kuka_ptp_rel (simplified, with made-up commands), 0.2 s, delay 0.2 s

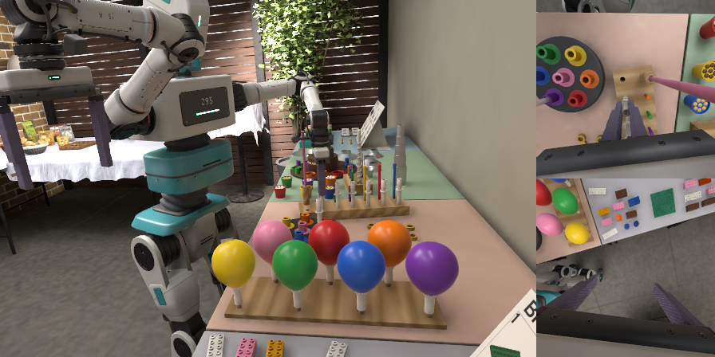R joints 123 -7 83 96 56 96 87, 310 -520 409, 0 0 -100, 0 -100 0, 128. L joints 104 69 -124 123 -97 70 -93, 359 312 107, 0 1 -100, -55 84 1, 14. Torso joints 387. Base. Camera 946 -825 550, -56 78 -29, 82 56 -8

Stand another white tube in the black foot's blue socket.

L: PTP_REL {A1 2.04, A2 0.82, A3 1.67, A4 0.74, A5 2.29, A6 2.88, A7 -0.60}
L: GRIP(0.0)
